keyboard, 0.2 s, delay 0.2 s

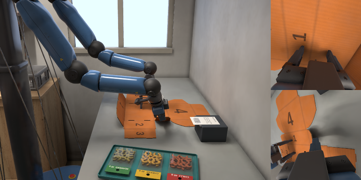R 130 517 1064, 27 85 45, 1 47 -88, 0. L 79 554 1287, 0 100 0, -100 0 0, 79. Base. Camera 568, 0 33 94, 100 0 0

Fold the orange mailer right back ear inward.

R> a1 r8 w14 j1
